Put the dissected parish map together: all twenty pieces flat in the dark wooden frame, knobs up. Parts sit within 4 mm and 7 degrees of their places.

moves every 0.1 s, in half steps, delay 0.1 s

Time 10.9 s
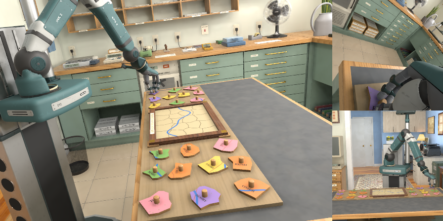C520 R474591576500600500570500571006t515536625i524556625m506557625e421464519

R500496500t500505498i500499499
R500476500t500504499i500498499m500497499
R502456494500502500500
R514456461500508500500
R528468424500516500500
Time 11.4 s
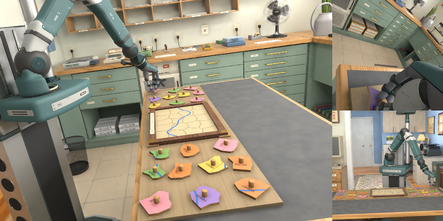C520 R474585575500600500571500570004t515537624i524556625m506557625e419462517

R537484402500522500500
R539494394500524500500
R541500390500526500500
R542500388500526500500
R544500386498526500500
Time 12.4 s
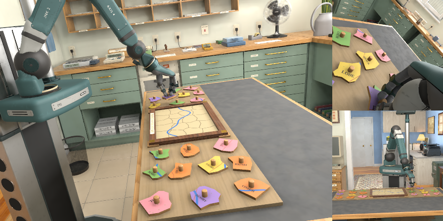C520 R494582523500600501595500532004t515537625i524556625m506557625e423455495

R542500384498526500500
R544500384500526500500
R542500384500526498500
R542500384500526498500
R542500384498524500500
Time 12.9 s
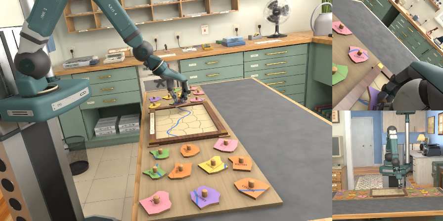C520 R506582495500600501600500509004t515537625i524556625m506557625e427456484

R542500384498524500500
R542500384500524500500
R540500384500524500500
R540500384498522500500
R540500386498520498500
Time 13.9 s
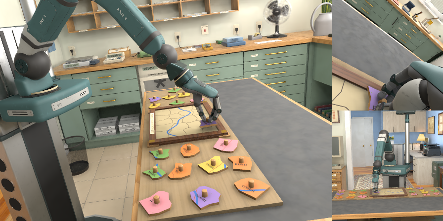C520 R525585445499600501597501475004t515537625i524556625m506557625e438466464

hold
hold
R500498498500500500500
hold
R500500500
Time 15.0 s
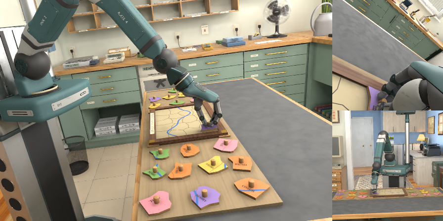C520 R525587444500600502596500472004t515537625i524556625m506557625e440468463

R500510500
hold
R500504500
R502502498
R504502496
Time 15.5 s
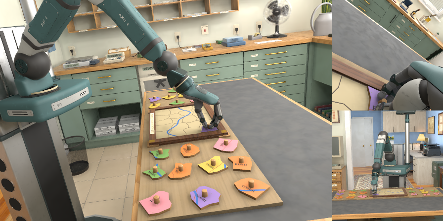C520 R525589444500600502596500472004t515537625i524556625m506557625e441469462

R504500496
R504500496
hold
hold
hold
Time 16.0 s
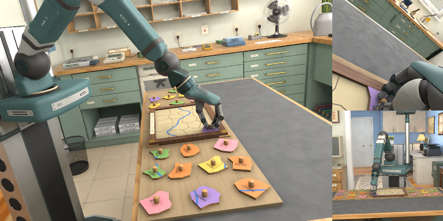C520 R526589443500600501596500472005t516536625i524556625m506557625e441470462

Rt500502499i500499500m500499500
Rt500501500i500501500m500499500
Rt500498500i500502500m500502500
R500496500t500496500i500504500m500504500
R498480498i500504500m500504500
R493462488
R478462459498504500500
R462476428496508502500
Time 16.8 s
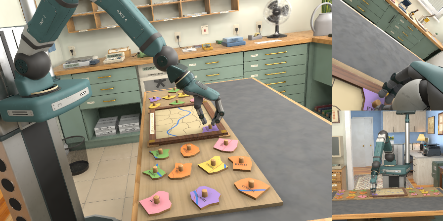C520 R525584441500600501596500471013t515532625i524561625m506561625e439468462

R453490406494510502500
R449498400492510502500
R447500399492510504500
R447500399490508504500
R447500397490508504500
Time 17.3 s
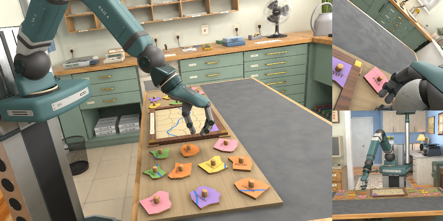C520 R513582417498600495593500463013t515532625i524561625m506561625e433464454

R447500397492510504500
R449504404494510502500
R456510414494510502500
R469520441496506502500
R482526467498504502500
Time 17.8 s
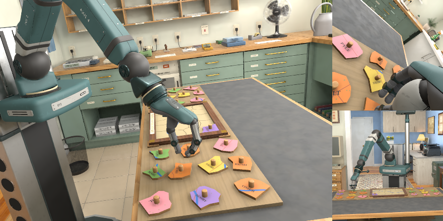C520 R502583394494599489589500455013t515532625i524561625m506561625e429466445

R491518486
hold
hold
hold
R496508500
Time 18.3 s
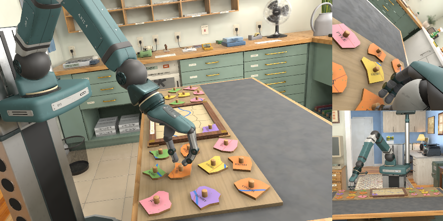C520 R500586391494599489589500454013t515532625i524561625m506561625e429468442

R494518498t500506500i500495500m500495500
R494522498
R498520498t500506500i500495500m500495500
R500512500i500495500m500495500
Rt500503498i499499499m500499499
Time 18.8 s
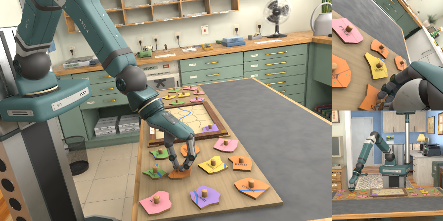C520 R499590391494599489589500454005t515536625i524557626m506556626e430469441

Rt500505498i499499499m500499499
hold
hold
R500498500
R500480500
R502460504
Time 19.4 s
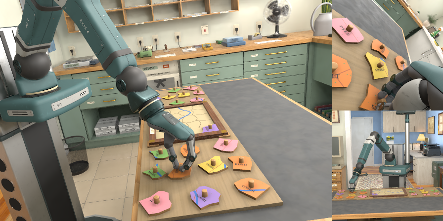C520 R499590391494599489589501454004t515537624i524557625m507556625e431470441

R507444522500498498500
R516444545502494498500
R528462571504490498500
R536484588506490498500
R539496598508490498500
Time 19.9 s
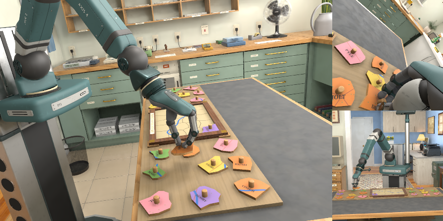C520 R503579402496599490591500459004t515537624i524557625m507556626e427463448

R541498600508490498500
R541500602508490498500
R541500602508490498500
R541500602508490496500
R541500602508490496500
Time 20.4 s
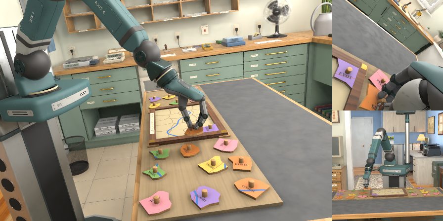C520 R513578427498600496594500467004t515537624i524557625m507556626e430461457

R541500602508490498500
R541502602508490498500
R537510594506490498500
R530520579504490500500
R518528549502494500500
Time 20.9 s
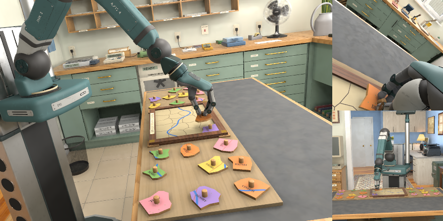C520 R522580452501600502597500476004t515537624i524557625m507556626e434462466

R509530520
R500522506
R500508502
R500500502500500500500
hold
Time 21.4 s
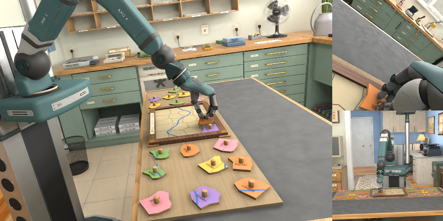C520 R524585456501600503598500478004t515537624i524557625m507556626e438465468

R500500500
R498502500
R498504500
R500508500
R500512500t501504499m500498499
R500514502
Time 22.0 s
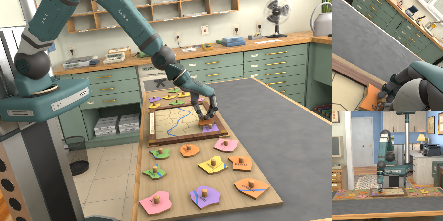C520 R524586456500600503598500478004t515537624i524557625m507556626e439466468

R500514504
hold
R500506500
R502502498
R504502498
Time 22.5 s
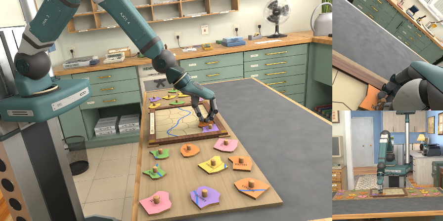C520 R524588457501600503598500478004t516537624i524557625m507556625e440467468

R504500496500502500500
R504500496
hold
hold
hold
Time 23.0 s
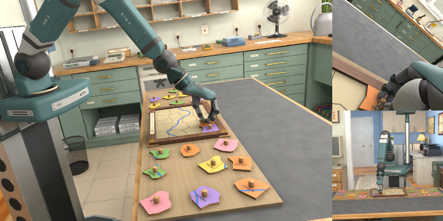C520 R525589456501600503597500477004t516537624i524557625m507556625e441468467

Rt500502500i500499500m500499500
R500500500500498500500t501500500i500499500m500499500
Rt500498500i500502500m500502500
R500496500t500496500i500505500m500505500
R500480496500500500500
R495464488500502500500i500502500
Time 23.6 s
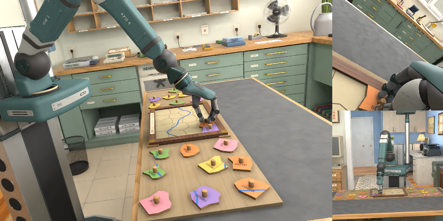C520 R525588456500600503598500478009t516535625i524559626m507558625e440468467

R482464459502512500500
R466476430504520500500m500501500
R457490408504526498500
R455496400504528498500
R453500396506532498500
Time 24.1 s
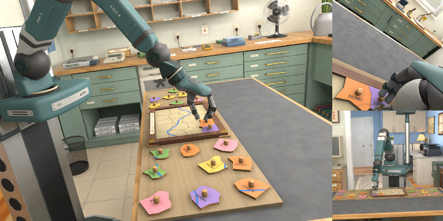C520 R520582443502600505594500466013t516532625i524561626m507561625e434463463

R453500396506532498500
R453500394506532496500
R451500394506534496500
R451500394506534496500
R451502394506534496500
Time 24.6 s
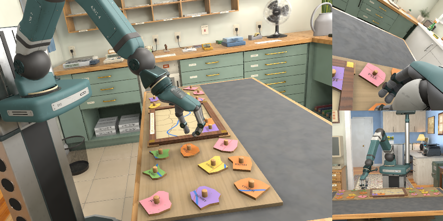C520 R509581418507599509580500440014t516532625i524561626m507561625e429462453

R451500396506532494500
R449500396504532494500
R449500396504530494500
R451500396504530494500
R451502396504530494500
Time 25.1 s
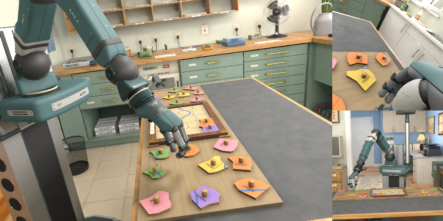C520 R497581392515598511560500420014t516532625i524561626m507561625e425464443

R449502396502528496500
R453504406502524496500
R460510418500520496500
R471518445500512498500
R483524471
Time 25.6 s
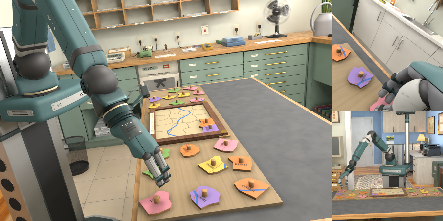C520 R487583367522597510540500408014t516532625i524561626m507561625e421468432

R491518488500502500500
hold
hold
hold
R500508498
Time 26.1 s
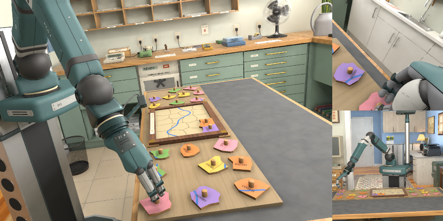C520 R485586363522597509537500407014t516532625i524561626m507561625e421471430

R500518498t500506500i500494500m500495500
R500522500
R500520500t499506500i500494500m500495500
Rt499504500i500493500m500494500
Rt500505498i499498499m500499499
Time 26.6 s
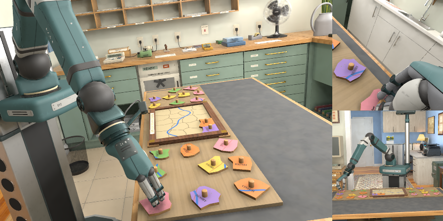C520 R485590363522597509537500407005t515536625i524556626m507557626e422473428

Rt501507497i499498498
Rt501506497m499499498
hold
R500498500t501505499
R500478500
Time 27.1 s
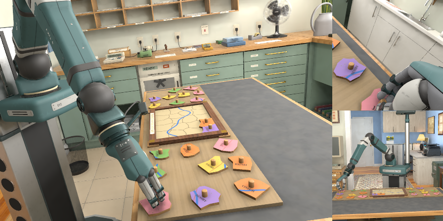C520 R485590363522597509537500407004t515537624i524556625m506557625e422473428

R502456506498498500500
R512444533498490502500
R521448565498482506500
R532466588497472510500
R537486600495466510500
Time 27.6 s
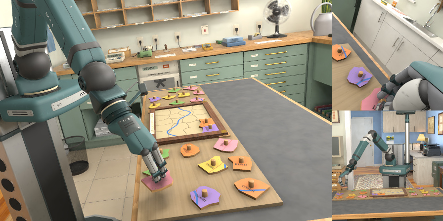C520 R487579372519598509545500411003t515538625i524556626m506557625e420466434

R537498600493464512500
R535500596493464512500
R535500592493464510500
R535500590493464510500
R532500588491462510500
